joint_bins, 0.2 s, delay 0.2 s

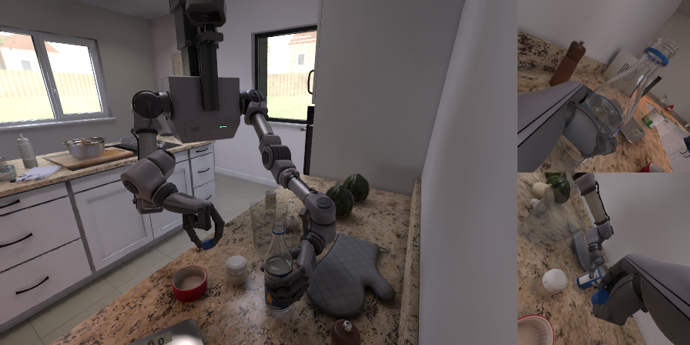R joints 14 8 122 42 -84 -51, 540 -189 1116, 47 8 -88, 41 86 30, 24, tips 15 25 124, 22 64 125, 5 66 125, -12 43 55, -28 40 51. L joints 53 -10 28 73 -60 -12, 657 -86 1045, -31 -91 -29, -95 32 0, 40, tips 15 -16 123, 23 -71 124, 5 -71 124, -14 -79 121, -36 -83 107. Torso joints 583. Base. Camera 1023 -336 1467, -81 49 -33, 52 85 0

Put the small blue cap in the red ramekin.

112 136 123 128 148 138 25 128 128 128 128 128 128 128 128 128 128 128 128 128 128 128 129 128 127 128 128 127 67 128 128 128 128 128 128 128 128 128 128 128 128 128 128 128 128 128 128 128
